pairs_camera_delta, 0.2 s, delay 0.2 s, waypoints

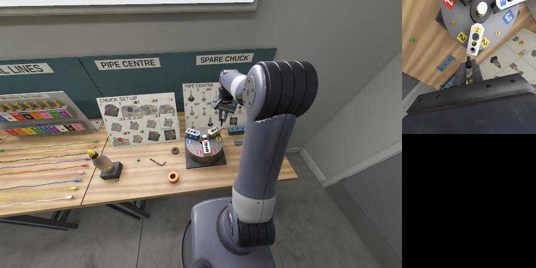R 115 -80 715, 0 64 77, -91 -32 27, 15. Base. Head -5 50. Camera 699, 0 -64 -77

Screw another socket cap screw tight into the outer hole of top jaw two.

position x=-21 y=+7 z=-2 rotation rx=+0.1 ry=-12.1 rz=-14.4 grip=-15 | base forward=+0 left=+0 turn_left=+0.0 | head pan=-0.5 tilt=-0.4
